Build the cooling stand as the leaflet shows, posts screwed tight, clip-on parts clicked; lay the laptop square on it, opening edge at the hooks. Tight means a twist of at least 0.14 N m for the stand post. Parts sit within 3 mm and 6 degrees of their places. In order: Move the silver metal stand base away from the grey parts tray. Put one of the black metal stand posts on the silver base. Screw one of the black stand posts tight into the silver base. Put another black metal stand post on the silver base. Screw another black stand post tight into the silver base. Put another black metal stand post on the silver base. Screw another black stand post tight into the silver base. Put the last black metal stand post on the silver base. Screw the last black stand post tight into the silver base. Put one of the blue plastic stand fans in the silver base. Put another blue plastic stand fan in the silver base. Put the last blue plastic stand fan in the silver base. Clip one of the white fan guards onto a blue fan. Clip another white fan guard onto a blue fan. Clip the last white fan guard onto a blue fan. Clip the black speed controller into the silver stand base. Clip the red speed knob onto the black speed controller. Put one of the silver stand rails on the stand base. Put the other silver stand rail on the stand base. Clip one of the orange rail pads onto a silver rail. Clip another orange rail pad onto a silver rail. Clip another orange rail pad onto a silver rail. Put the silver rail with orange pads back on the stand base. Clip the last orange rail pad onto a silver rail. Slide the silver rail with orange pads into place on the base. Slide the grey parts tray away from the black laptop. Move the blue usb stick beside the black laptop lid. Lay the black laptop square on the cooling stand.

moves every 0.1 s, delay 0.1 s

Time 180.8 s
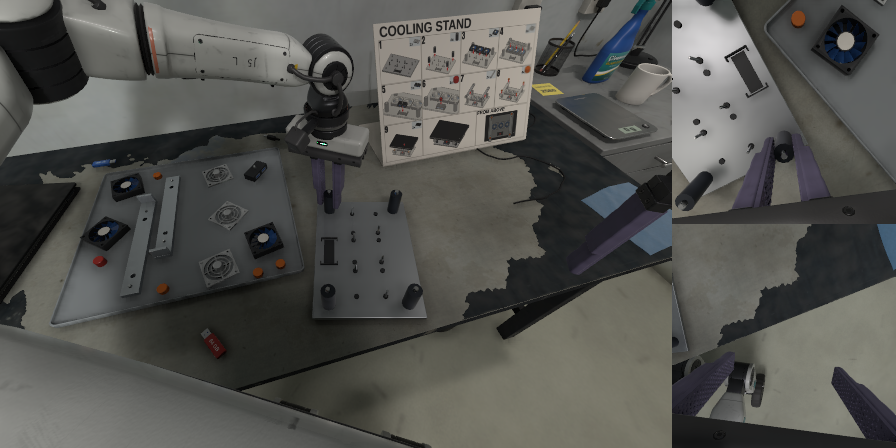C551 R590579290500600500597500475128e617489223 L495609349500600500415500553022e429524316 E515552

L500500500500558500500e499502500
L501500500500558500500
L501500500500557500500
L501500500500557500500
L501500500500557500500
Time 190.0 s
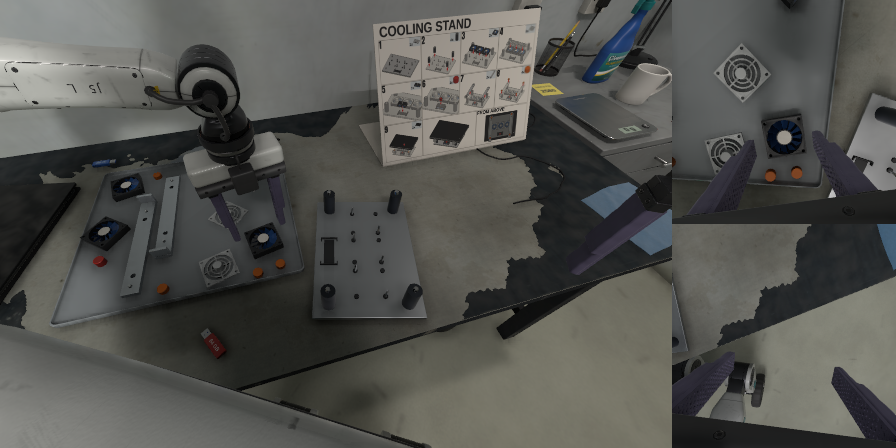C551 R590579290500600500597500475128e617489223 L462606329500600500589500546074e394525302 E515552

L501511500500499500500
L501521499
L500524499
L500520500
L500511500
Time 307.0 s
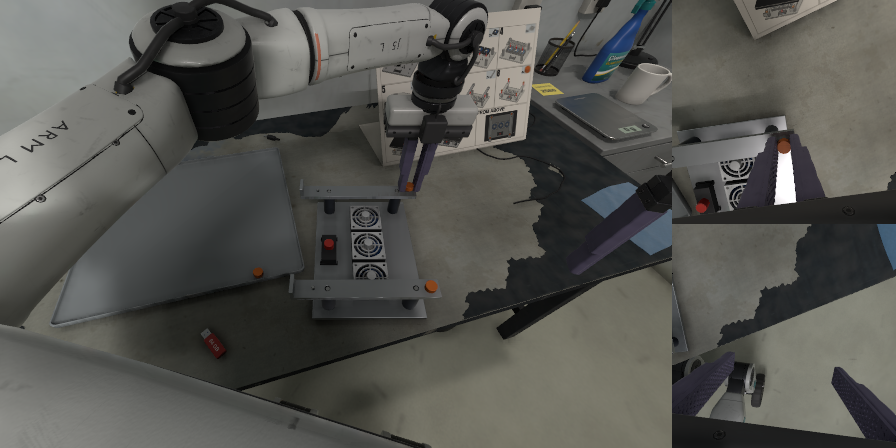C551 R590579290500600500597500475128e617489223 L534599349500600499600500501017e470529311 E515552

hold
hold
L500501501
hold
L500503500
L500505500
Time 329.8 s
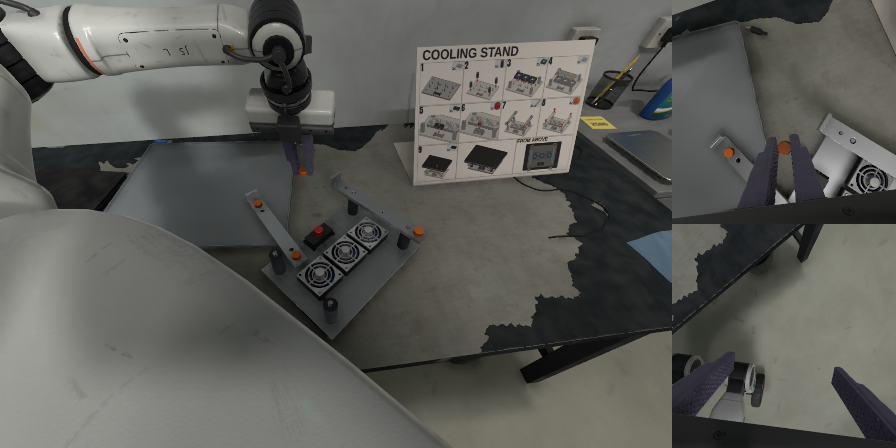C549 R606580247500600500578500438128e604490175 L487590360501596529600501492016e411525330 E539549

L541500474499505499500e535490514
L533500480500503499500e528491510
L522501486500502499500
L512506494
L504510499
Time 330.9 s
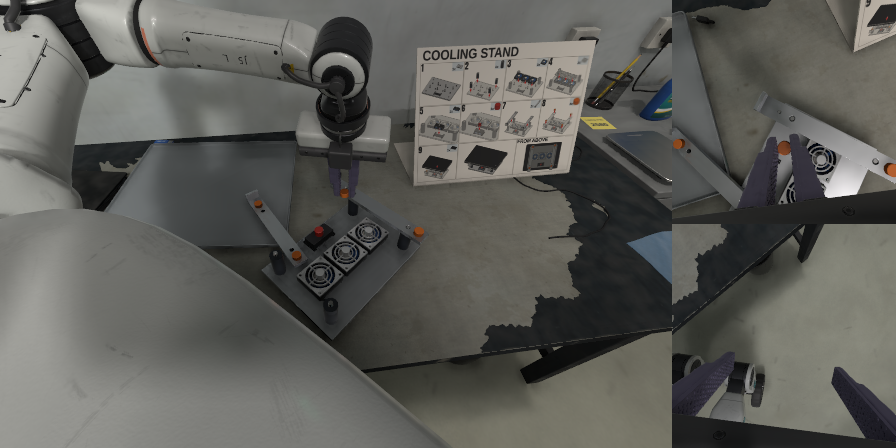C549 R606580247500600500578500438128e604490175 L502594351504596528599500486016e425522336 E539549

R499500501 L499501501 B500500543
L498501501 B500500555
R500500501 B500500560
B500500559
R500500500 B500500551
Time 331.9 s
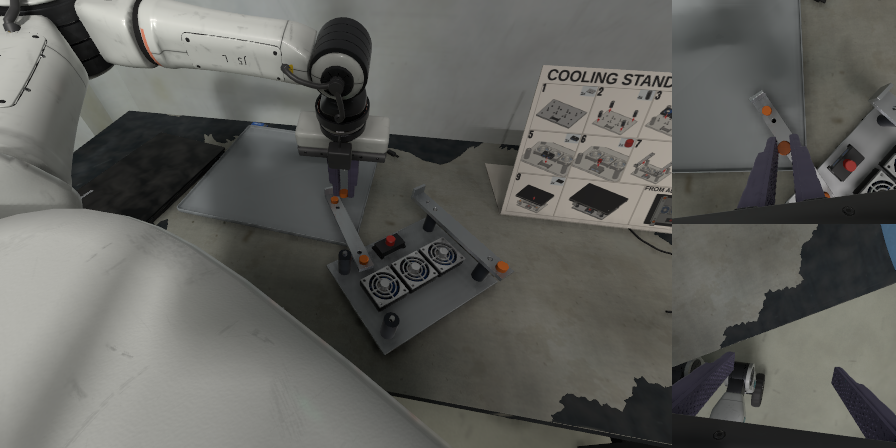C549 R606580247500600500578500438128e604490175 L502594351503596528599501486016e425522336 E539549

hold
hold
hold
L490500505
L479502510
L470506514
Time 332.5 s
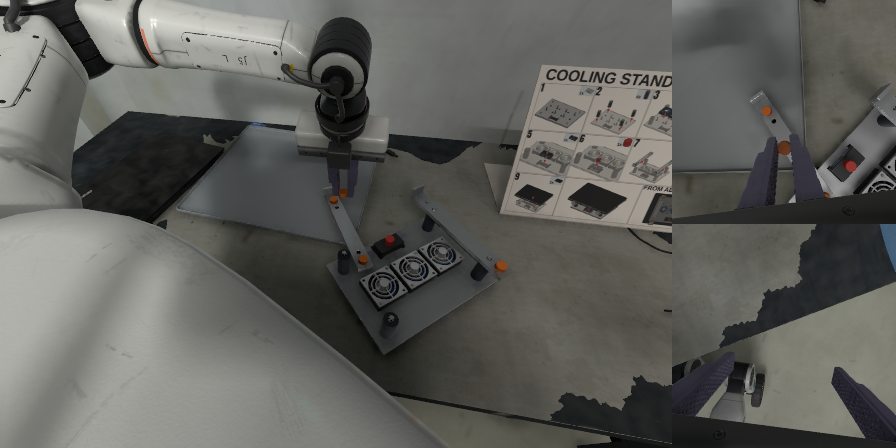C549 R606580247500600500578500438128e604490175 L499594353503596528599501486016e420524334 E539549

L465512516
L467521515
L472529513
L480535510
L488536506
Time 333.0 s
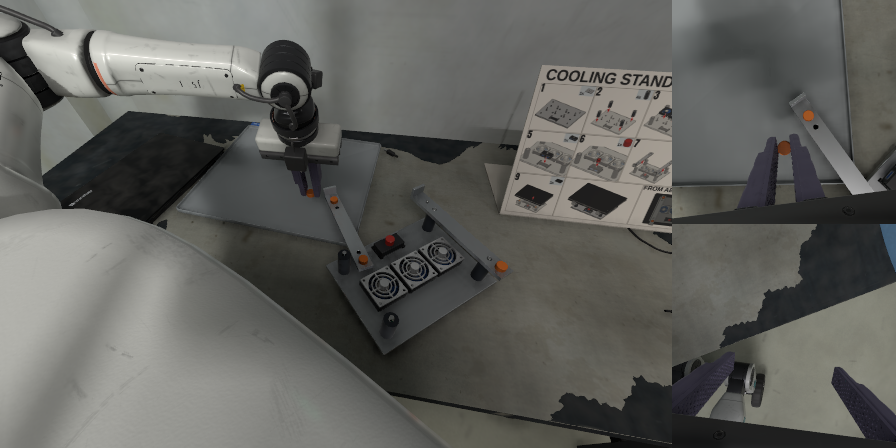C549 R606580247500600500578500438128e604490175 L482605360503596528599501486016e406532328 E539549

L494529503
L498519501
L500509500
L500503500
hold
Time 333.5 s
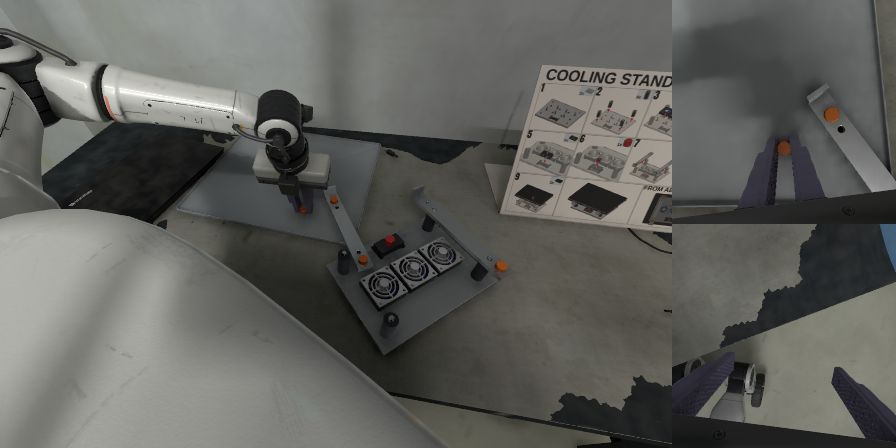C549 R606580247500600500578500438128e604490175 L480617361503596528599501486016e406534328 E539549

hold
L500500500500500500512
hold
hold
hold
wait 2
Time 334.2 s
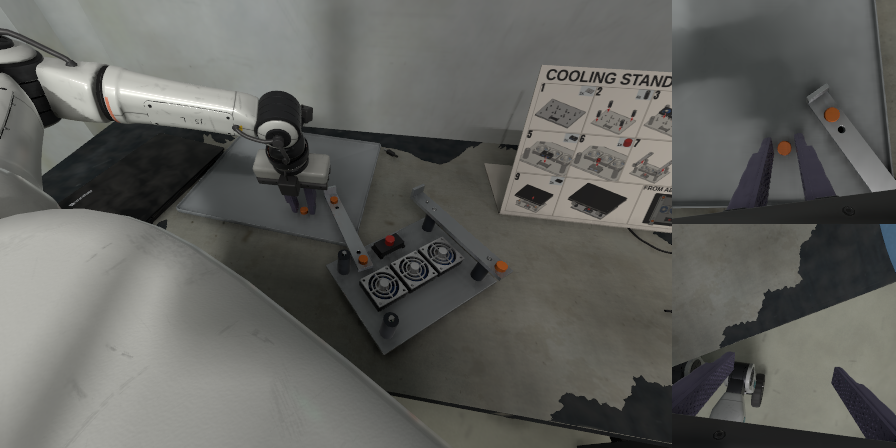C549 R606580247500600500578500438128e604490175 L480617361503596528599501486028e406534328 E539549

L500497500
L500487500
L500476500e496492497
L500472500
L500475500
L500485500
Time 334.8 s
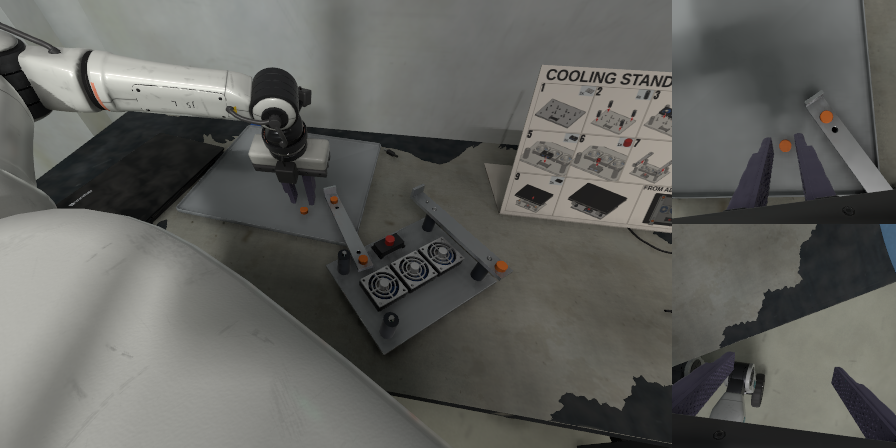C549 R606580247500600500578500438128e604490175 L480607361504596528599500486028e405531327 E539549

hold
hold
hold
hold
L509500496497495500512
L519501492493490500500
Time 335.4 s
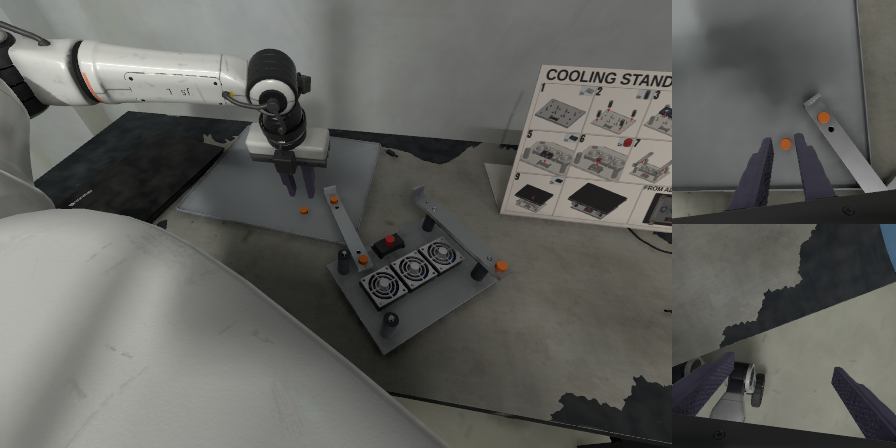C549 R607580247500600500578500438128e604490175 L480604361503596527599501487028e407530328 E539549

L525501489488485500500
L527501487485481499500
L529501487485480498500
L528500487486481497500
L524500490490486497500e519497506
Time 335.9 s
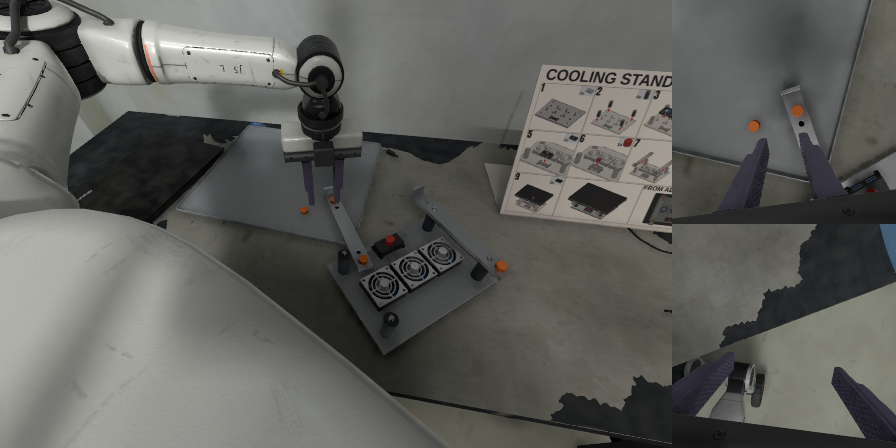C549 R606580247500600500578500438128e604490175 L495605355500600503598500520040e424528336 E539549

L517500493494492498500
L509500497498496499500
hold
L500500500500500499500
hold
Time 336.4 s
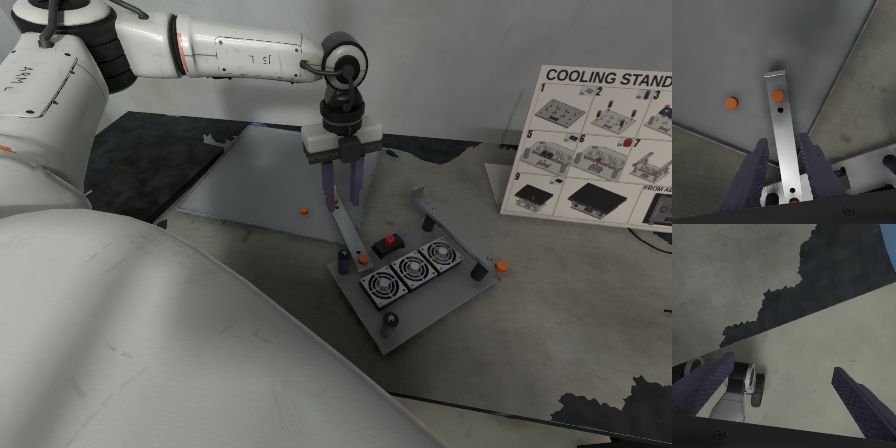C549 R606580247500600500578500438128e604490175 L501605352502600496595500532040e428527337 E539549

L500502500
L500512500
L500523501499501499500
L500526501
L500522500
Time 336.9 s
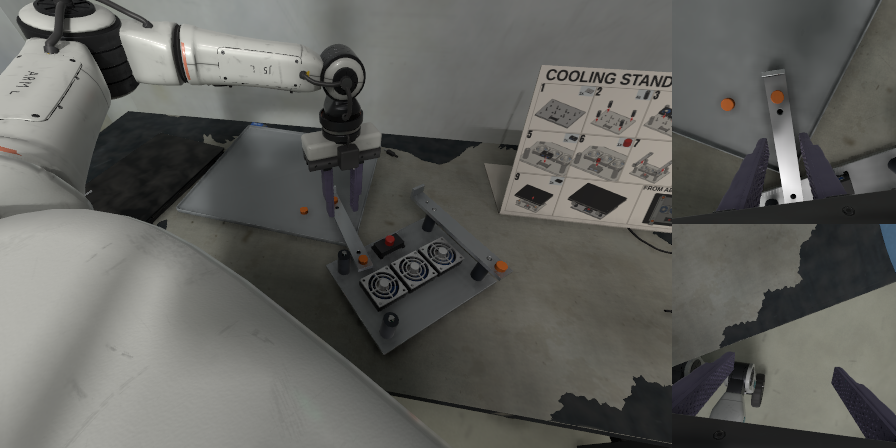C549 R606580247500600500578500438128e604490175 L501612352503600494595499531040e428530338 E539549

L500512500
hold
hold
L500500500
L500500500500500500460
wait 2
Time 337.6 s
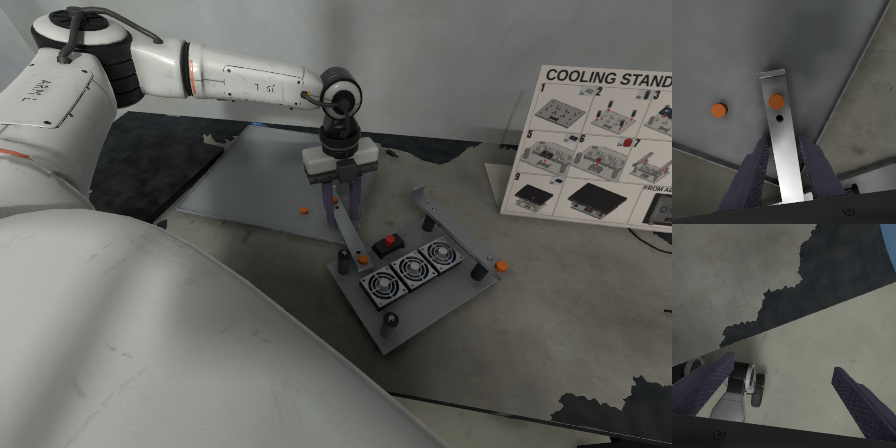C549 R606580247500600500578500438128e604490175 L501616352503600495595498531040e428532338 E539549

hold
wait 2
L500498500
L500487499500499500500
L501474497500498500500
L502463491501497501500
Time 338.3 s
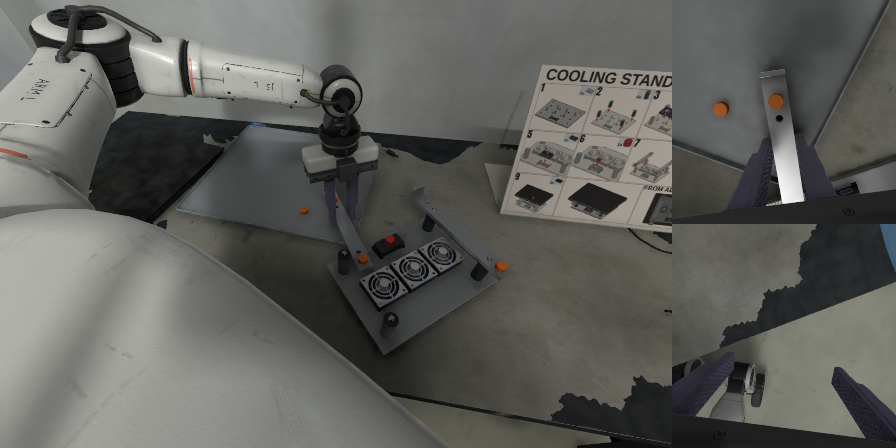C549 R606580247500600500578500438128e604490175 L501612352503600495595498532029e427530337 E539549

L502458483501496501500e497482497
L503462471501494501500e498482497
L503472461501494501500e501487498
L504484455501494501500e503490499
L504492452501494501500e508491500
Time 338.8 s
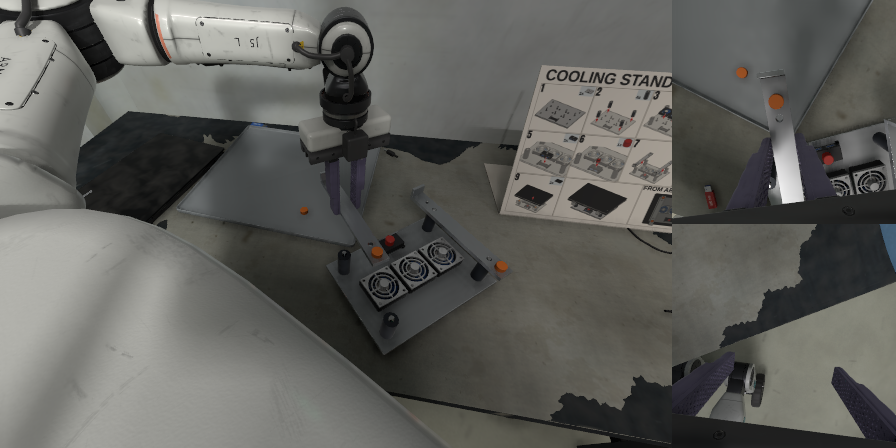C549 R606580247500600500578500438128e604490175 L503594337502600498591499541029e427522336 E539549

L504497452501495501500e513491501
L504499454500495501500
L503500464
L502501475499498500500
L502506488
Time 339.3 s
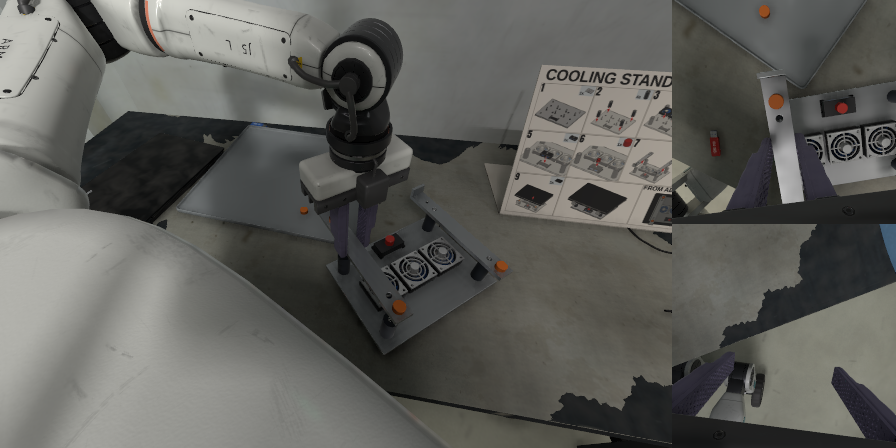C549 R606580247500600500578500438128e604490175 L505592314501600500587499549029e434518337 E539549

L502510498
L502507501
L501502500
hold
hold
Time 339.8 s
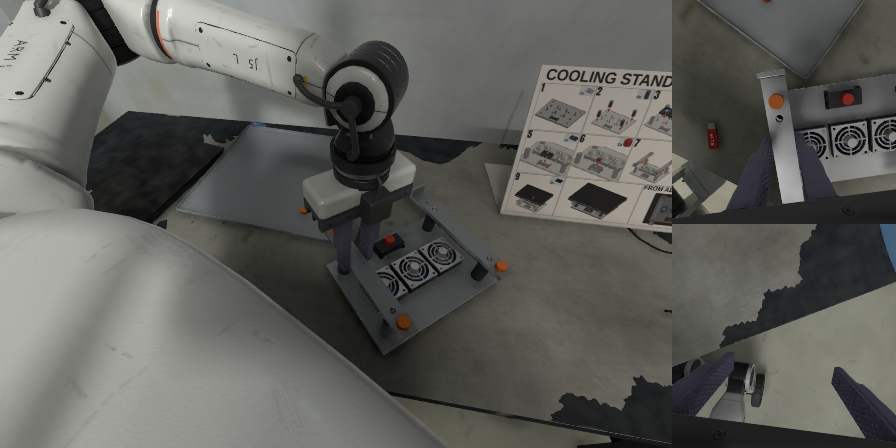C549 R606580247500600500578500438128e604490175 L506596312501600500587500549029e435519337 E539549

L501505501
L502510502
L502512502
L502510502
L501506501
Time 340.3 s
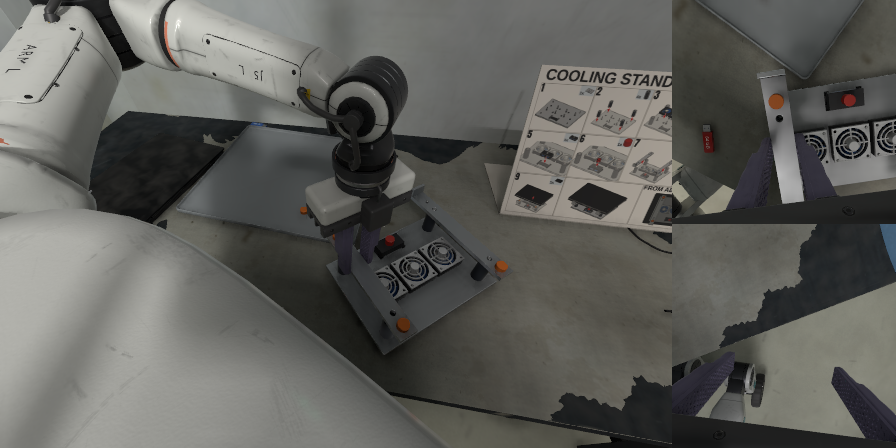C549 R606580247500600500578500438128e604490175 L506600313501600500587500549029e436522338 E539549

hold
hold
hold
L500502500
L500504500
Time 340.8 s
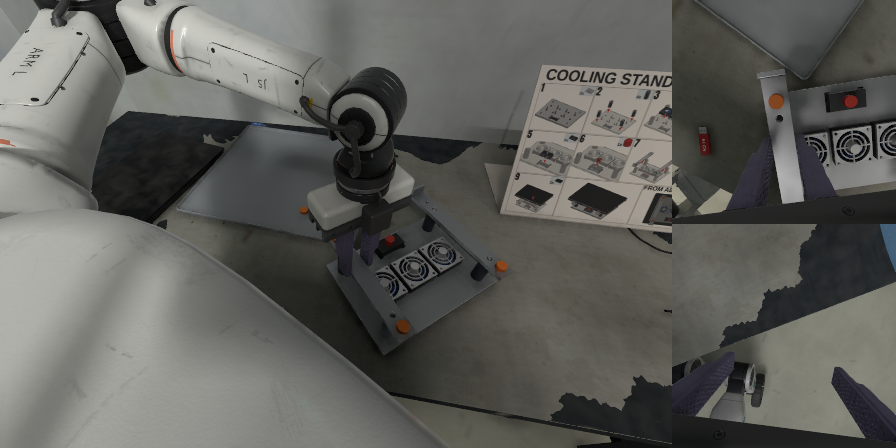C549 R606580247500600500578500438128e604490175 L506601313501600500587500549029e436522338 E539549

L500505500
L500505500
L500503500
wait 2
L500502500500500500510
hold
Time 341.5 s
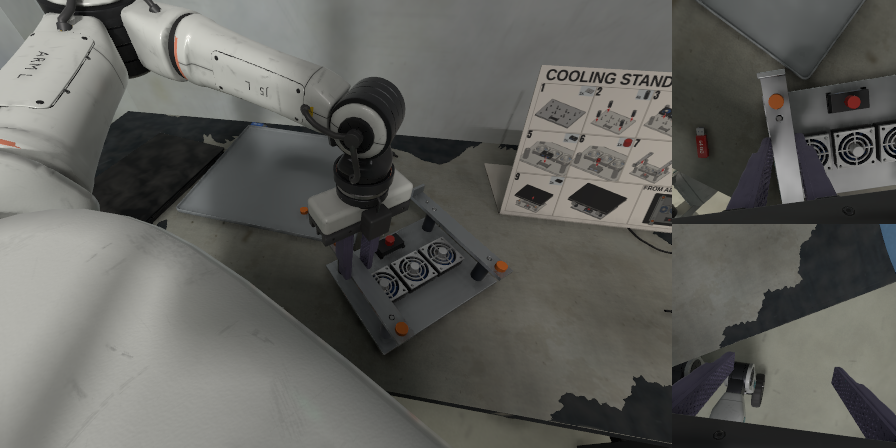C549 R606580247500600500578500438128e604490175 L506603313501600500587500549029e436523338 E539549

hold
hold
hold
hold
L500493500
L500480500
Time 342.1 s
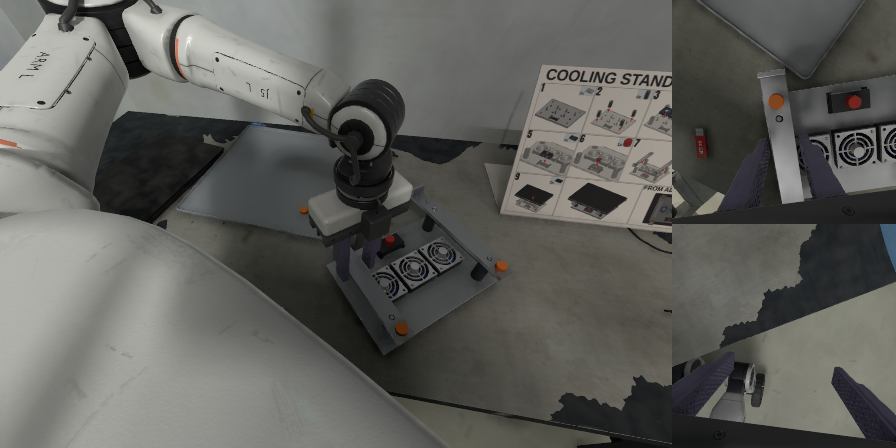C549 R606580247500600500578500438128e604490175 L506603313501600500587500549039e436523338 E539549

L497471506500497500500e491487496
L491469517500491500500e483486493
L485476528500485500500
L479489537500481501500
L476498542500479501500
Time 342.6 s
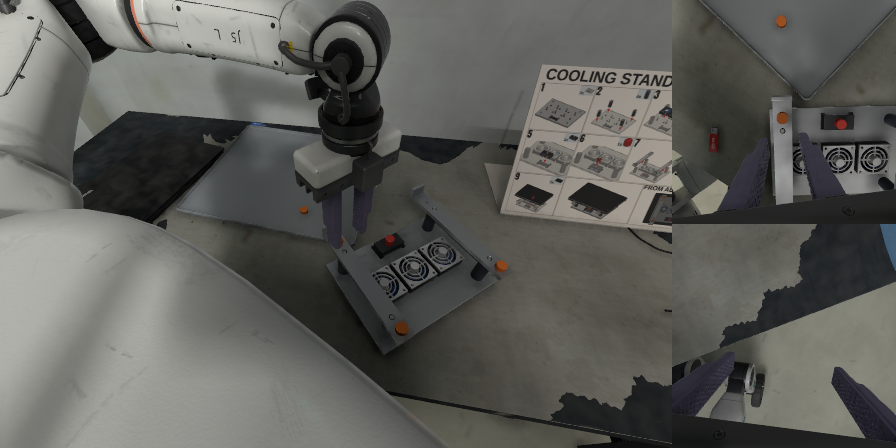C549 R606580247500600500578500438128e604490175 L500589325501600500575500566039e425519335 E539549

L475501544500477501500
L476501543500475501500
L476500543501475501500
L476502544501476500500
L476506543501478500500e489503495
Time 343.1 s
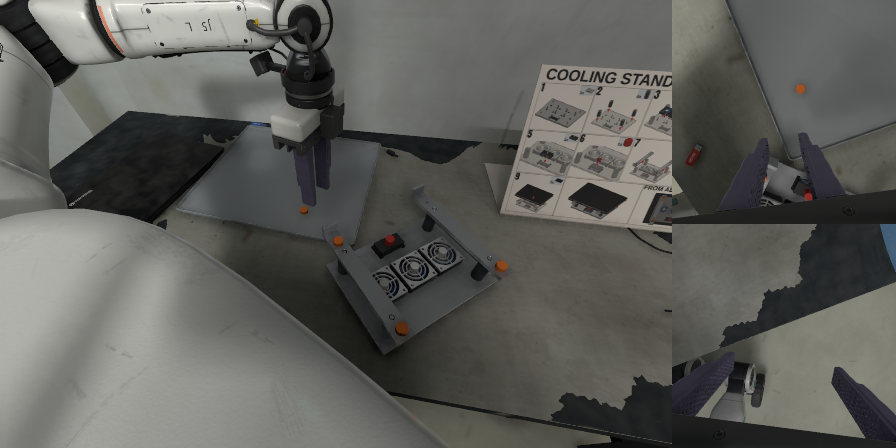C549 R606580247500600500578500438128e604490175 L486590349500600499537501593039e413524331 E539549

L480517535501481501500
L488531522501485501500
L494537511501491500500
L498529504
L500517501
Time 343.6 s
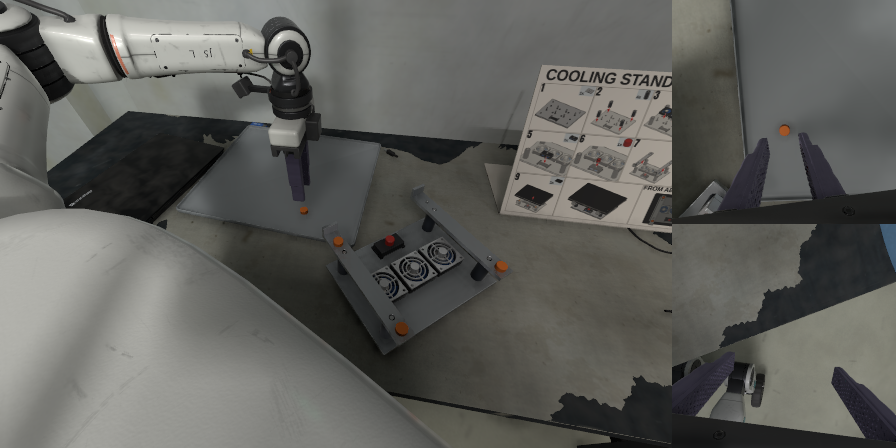C549 R606580247500600500578500438128e604490175 L480605360500600500514500599039e411528331 E539549

L501507500
hold
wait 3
L500500500500500500493
hold
hold
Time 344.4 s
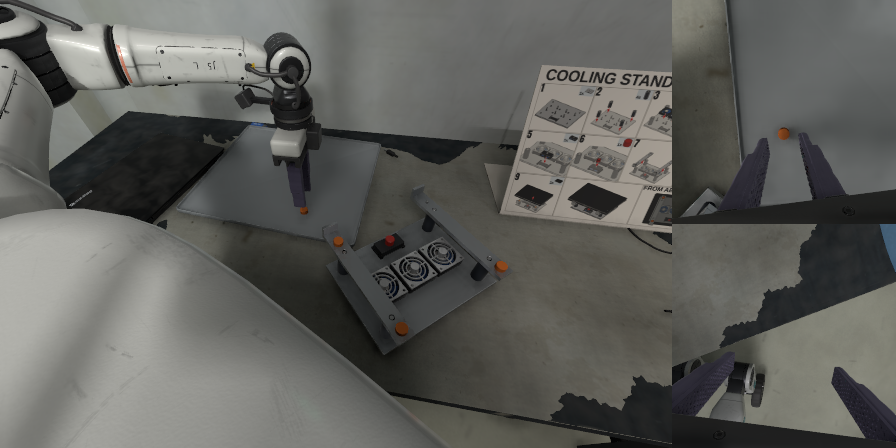C549 R606580247500600500578500438128e604490175 L480606360500600500514500599039e412529331 E539549

hold
L500506500
L499518500500499500500
L499525500
L500524500
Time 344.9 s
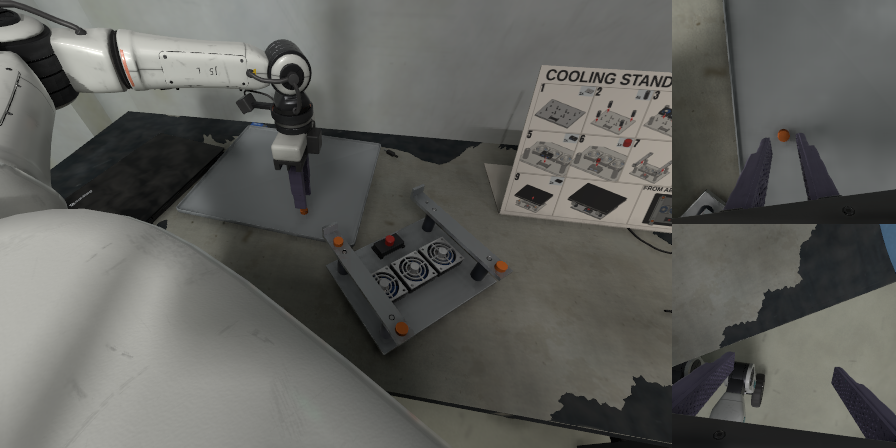C549 R606580247500600500578500438128e604490175 L480612360500600500513500599032e412531331 E539549

L500517500
L500508500
L500502500500500500500
hold
hold
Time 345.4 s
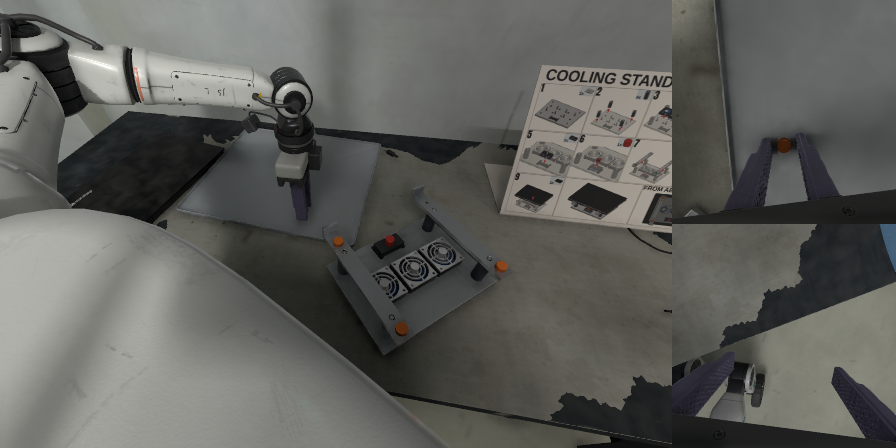C549 R606580247500600500578500438128e604490175 L480618360500600500513500599032e413532332 E539549

L500499500500500500468
hold
hold
hold
hold
hold
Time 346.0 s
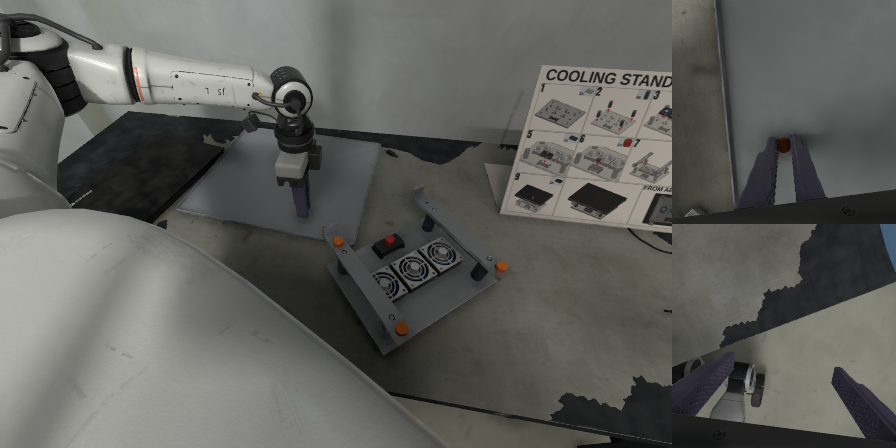C549 R606580247500600500578500438128e604490175 L480618360500600500513500599016e413532332 E539549

hold
hold
L501493500500499500500
L501480500500498500500
L506468499500495500500e502489500
L513459498500492500500e507485502
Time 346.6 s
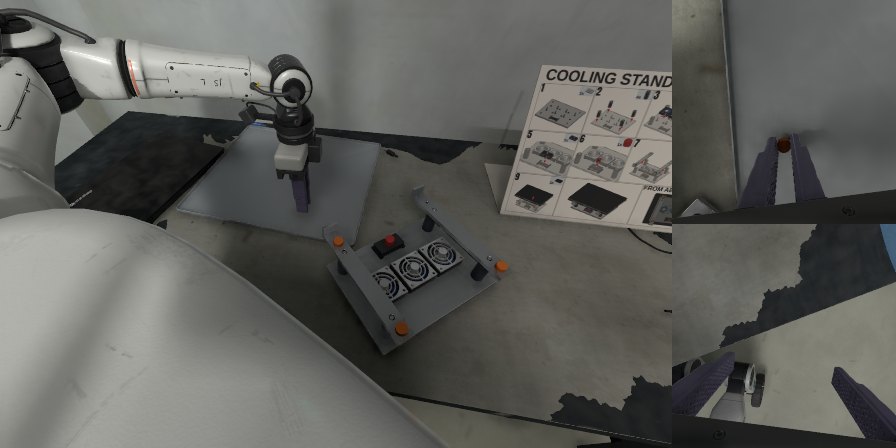C549 R607580247500600500578500438128e604490175 L481609360500600500509500600016e413530331 E539549

L522458497500489501500e517484506
L532464495500487501500e527482509
L541474494500486500500
L547485493500485500500
L550494492500485500500
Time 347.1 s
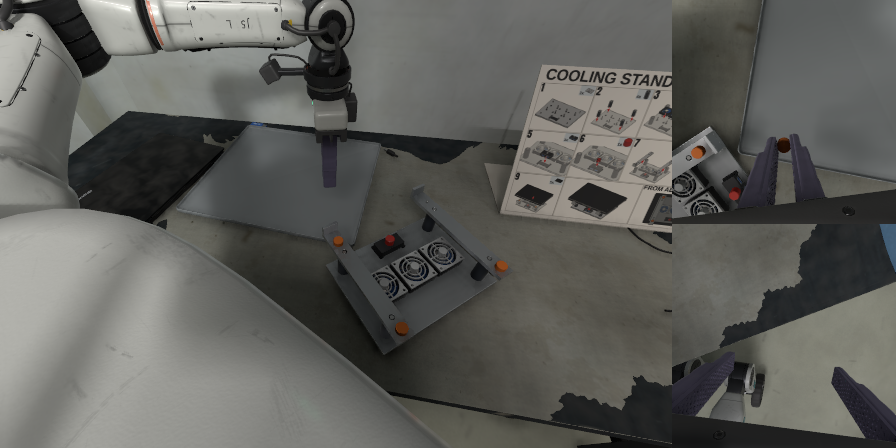C549 R606580247500600500578500438128e604490175 L500592357499600500484500599016e429521336 E539549

L551498492500485499500
L551500492500486499500
L551500492500486499500
L550500493501487499500
L549500493501489499500e547496494
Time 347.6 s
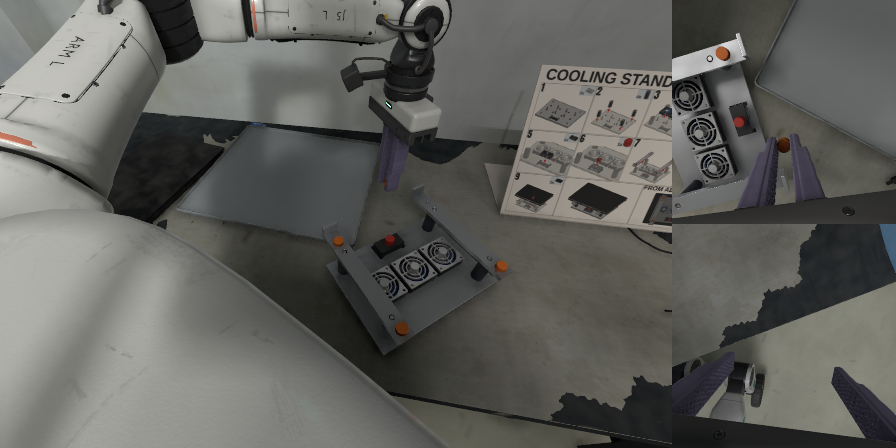C549 R606580247500600500578500438128e604490175 L528592353499600500457500590016e456519338 E539549

L543500494501492499500
L532500496501495500500
L518504498500497500500
L508509500500499499500
L502509501
